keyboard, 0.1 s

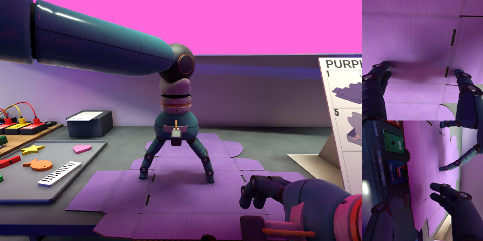R 109 215 203, -17 66 73, 2 -74 67, 33, tips 0 -27 146, 12 23 146, -12 23 146. L -10 231 345, 0 100 0, -100 0 2, 126, tips 0 75 145, 12 -73 146, -12 -74 146. Base. Head 0 17. Camera 247, 0 29 96, 100 0 0

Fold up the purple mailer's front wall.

R> r8 w5 k3 q2 j3 x13
